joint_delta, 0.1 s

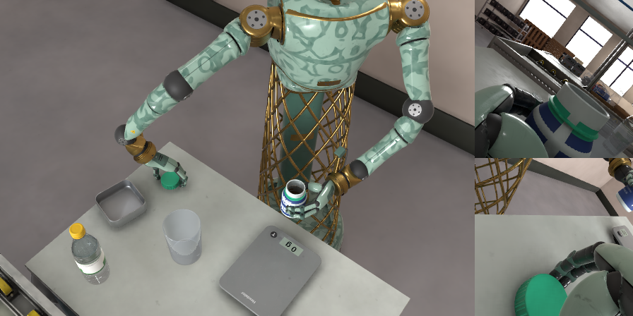R joints 59 57 -6 42 -119 77 11, 199 -439 14, 0 0 -100, 34 94 0, 58, tips 13 3 104, 17 73 105, 3 74 105. L joints 53 6 56 62 87 -45 -108, 363 -132 112, -17 -98 -9, -98 17 0, 50, tips 13 -9 104, 18 -72 105, 4 -72 105. Torso joints 746. Camera 1086 -331 1182, -63 6 -78, 10 99 -1

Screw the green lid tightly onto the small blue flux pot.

R501500500501500499499491t500505500i500494500m500495500 L500500500501500500500485t503468492i499521497m500512498
